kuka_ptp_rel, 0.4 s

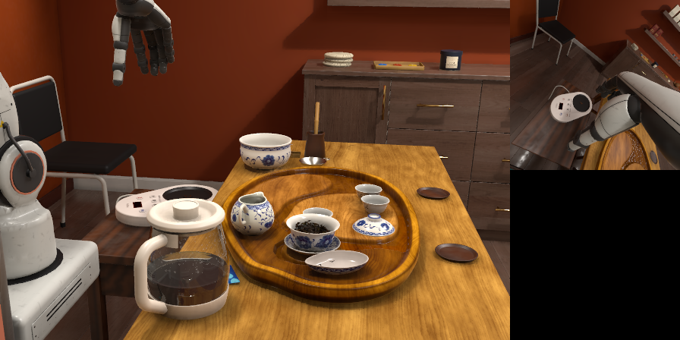R joints 16 -16 111 -3 58 -37, 533 -76 310, 0 0 -100, 100 0 0, 136, tips 40 -6 178, 30 153 175, 6 153 178, -18 151 172, -40 147 146. Torso joints 369. Camera -830 -568 517, 94 14 -30, 15 -99 1

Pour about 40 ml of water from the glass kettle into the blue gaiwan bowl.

GRIP(40.7)
SET_thumb({thumb_x 6.9, thumb_y 125.8, thumb_z -70.1})
SET_index({index_x 5.8, index_y 30.6, index_z -24.8})
SET_middle({middle_x 0.9, middle_y 54.7, middle_z -30.4})
SET_ring({ring_x -7.2, ring_y 48.2, ring_z -30.8})
SET_little({little_x -16.2, little_y 24.7, little_z -21.6})
